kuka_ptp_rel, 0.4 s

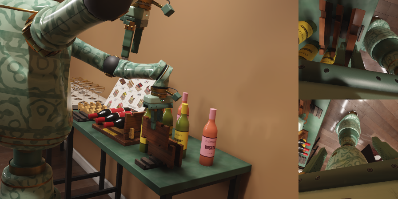R joints 138 71 -98 130 -94 127 -132, 277 -269 451, -9 12 -99, -48 -88 -7, 110. L joints 70 -4 -75 71 100 -119 34, 461 -67 162, 0 0 -100, -97 -26 0, 14. Torso joints 379. Base. Camera 32 -1117 495, 34 92 -20, 94 -33 9

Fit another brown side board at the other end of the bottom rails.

L: PTP_REL {A1 5.40, A2 8.39, A3 -0.65, A4 12.87, A5 9.58, A6 -3.73, A7 16.80}
L: GRIP(0.0)
